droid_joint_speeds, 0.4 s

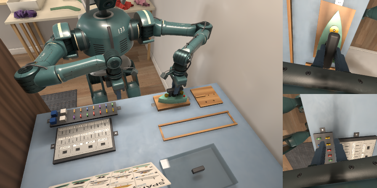R joints 97 24 -85 113 -81 95 0, 359 -42 152, -1 -1 -100, 100 0 -1, 23. L joints 90 64 -88 120 91 -91 -41, 388 258 100, 1 0 -100, -99 13 -1, 23. Torso joints 372. Base. Camera 893 -123 743, -63 24 -74, 35 94 0

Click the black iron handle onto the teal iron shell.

[0.00, 0.00, 0.00, 0.00, 0.00, 0.00, 0.00, 0.79, 0.01, 0.00, 0.01, 0.01, 0.00, -0.01, 0.01, 0.69, 0.001, 0.000, 0.000, 0.000]
